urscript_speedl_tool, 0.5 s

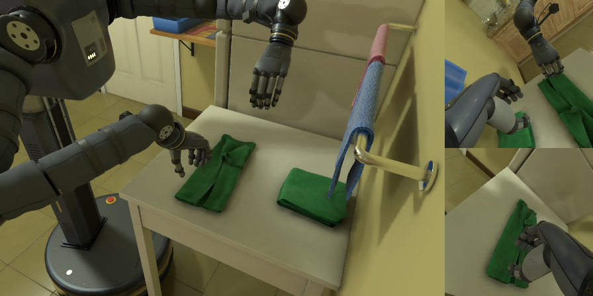R -71 531 601, 6 100 -3, 47 0 88, 36, tips 15 22 124, 21 72 125, 4 72 125, -13 73 122, -28 75 109. L 109 373 687, -3 100 -5, 42 6 91, 37, tips 15 -21 124, 21 -72 126, 4 -73 125, -12 -73 122, -27 -75 110. Base. Camera 1422, 2 61 79, 100 -4 0

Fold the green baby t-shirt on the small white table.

speedl(in_tool([0.003, -0.008, 0.008, 0.00, 0.00, -0.02]), a=5) # right
rq_move(155) # right
set_thumb([0.000, 0.000, 0.000]) # right
set_index([0.000, 0.002, 0.000]) # right
set_middle([0.000, 0.002, 0.000]) # right
set_ring([0.000, 0.002, 0.000]) # right
set_little([0.000, 0.003, 0.000]) # right
speedl(in_tool([0.014, -0.076, 0.082, -0.05, 0.00, -0.07]), a=5) # left
rq_move(151) # left
set_thumb([0.000, 0.000, 0.000]) # left
set_index([0.000, 0.000, 0.000]) # left
set_middle([0.000, -0.002, 0.000]) # left
set_ring([0.000, 0.000, 0.000]) # left
set_little([0.000, -0.003, 0.000]) # left
set_base([0.000, 0.000, 0.000])
